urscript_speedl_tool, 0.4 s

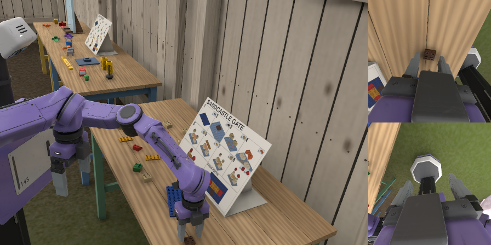R -254 540 689, 0 100 0, -28 0 -96, 94. L 64 776 743, 0 100 0, -93 0 -37, 48. Base. Camera 1551, 3 46 89, 100 -6 0

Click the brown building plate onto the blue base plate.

speedl(in_tool([0.000, 0.000, 0.000, 0.00, 0.00, 0.00]), a=5) # right
rq_move(0) # right
speedl(in_tool([0.000, 0.000, 0.026, 0.00, 0.00, 0.00]), a=5) # left
rq_move(126) # left
set_base([0.000, 0.000, 0.000])
